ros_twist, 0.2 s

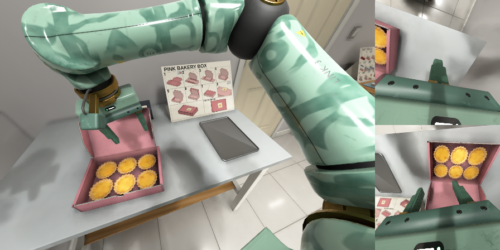R 482 -18 218, 12 -14 -98, -1 99 -15, 70. L 499 329 122, 0 0 -100, 9 100 -1, 0. Base. Head -28 40. Camera 189 -39 453, 68 -36 -64, -47 -88 0

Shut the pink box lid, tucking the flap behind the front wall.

right_twist: {linear: {x: 0.088, y: -0.008, z: 0.109}, angular: {x: -0.26, y: -0.04, z: 1.28}}
right_gripper: {position: 0.070}
left_twist: {linear: {x: 0.000, y: 0.000, z: 0.000}, angular: {x: 0.00, y: 0.00, z: 0.00}}
left_gripper: {position: 0.000}
cmd_vel: {linear: {x: 0.000, y: 0.000}, angular: {z: 0.00}}
head: {pan: 0.00, tilt: 0.00}
